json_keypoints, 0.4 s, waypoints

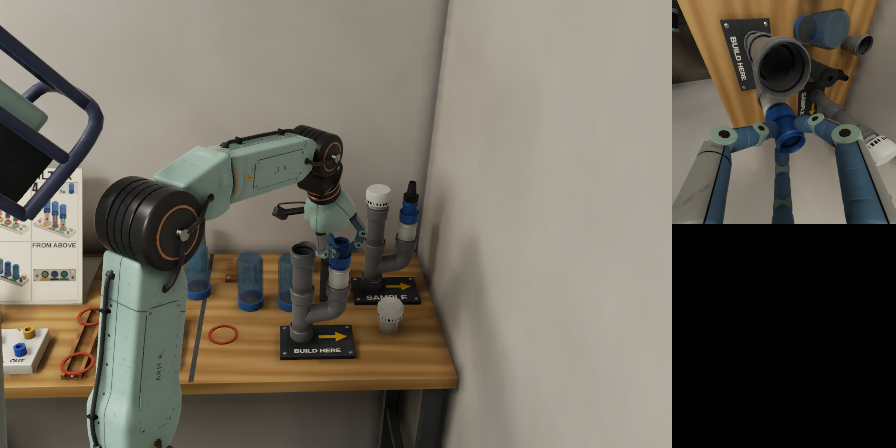R 490 -125 238, 36 -10 -93, 91 -19 37, 26, tips 0 -16 144, 21 10 146, -22 10 145. Base. Camera -528 -415 896, 83 24 -50, 30 -95 4
{"arm": {"points": [446.8, -112.9, 349.5, 469.0, -120.3, 229.6, 510.6, -129.3, 246.6], "thumb": [0.0, -16.1, 143.9], "index": [20.9, 9.6, 145.9], "middle": [-21.7, 9.7, 145.5]}, "base": [0.0, 0.0, 0.000]}

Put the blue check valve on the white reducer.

{"arm": {"points": [446.4, -112.1, 345.1, 475.4, -121.1, 228.0, 503.6, -127.1, 239.5], "thumb": [0.0, -13.0, 142.6], "index": [6.8, 6.2, 140.7], "middle": [-7.9, 6.4, 140.5]}, "base": [-0.1, 0.1, 0.000]}
